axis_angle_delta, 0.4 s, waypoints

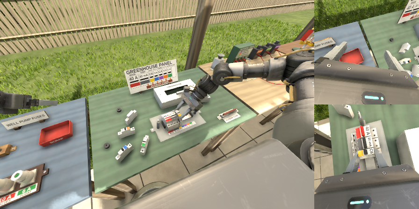R 443 -279 937, -4 64 -76, 100 6 0, 44. L 590 314 1105, 56 -31 -77, -47 -88 0, 110. Base. Head -20 49. Camera 123 -27 1454, 62 -23 -75, -35 -94 0

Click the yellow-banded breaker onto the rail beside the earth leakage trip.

right position: 0.1 0.2 -1.4; rotation: 0.65 -0.74 -0.19 0.1; gripper: 3.4
left position: 0.0 0.0 0.0
